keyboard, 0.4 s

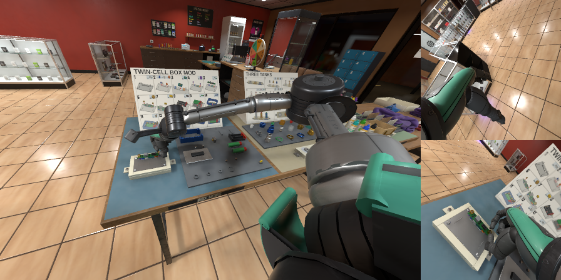R -156 365 397, -4 100 4, -61 -5 79, 4, tips 17 34 105, 20 60 108, 7 45 72, -9 41 65, -21 40 59. L -543 102 -3, 0 100 0, 95 0 -31, 96, tips 15 12 123, 21 -106 124, 4 -106 125, -13 -107 122, -28 -104 102. Base. Head -40 30. Camera 400, 5 59 81, 100 -9 0

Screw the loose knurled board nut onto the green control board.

R> x4 thumb -3 5 0 index 2 -7 -1
